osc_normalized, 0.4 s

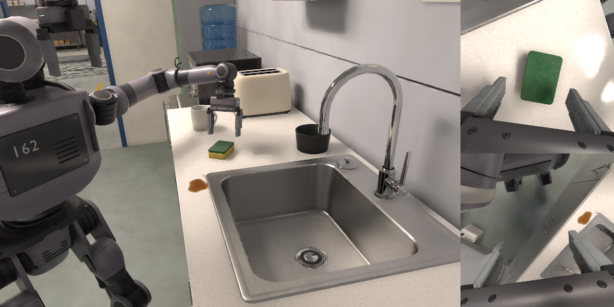R 275 54 1304, 0 0 -100, 0 100 0, 94. L 322 535 989, 6 -26 -96, -98 -21 -1, 94. Camera 1002 -413 1426, -52 75 -41, 83 55 -5

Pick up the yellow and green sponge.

[0.000, 0.000, 0.000, 0.000, 0.000, 0.000, -1.00, -0.003, -0.011, -0.046, 0.000, 0.000, 0.000, -1.00]
